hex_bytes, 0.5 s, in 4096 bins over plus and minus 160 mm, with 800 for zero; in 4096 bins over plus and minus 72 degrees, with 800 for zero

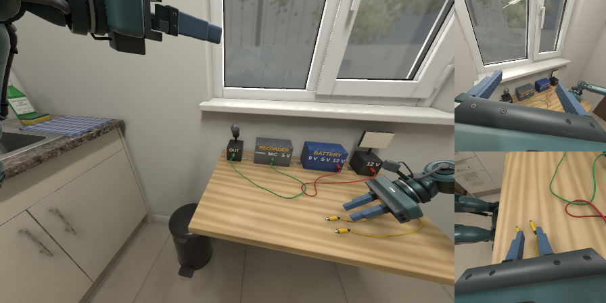R 355 375 307, -74 67 8, 10 0 99, 26. L -62 -42 325, 70 11 71, 69 18 -70, 110. Base. Camera 426, 0 50 87, 100 0 0

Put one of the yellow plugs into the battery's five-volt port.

7EE8058568048087F7C44800800800800800800000800800800
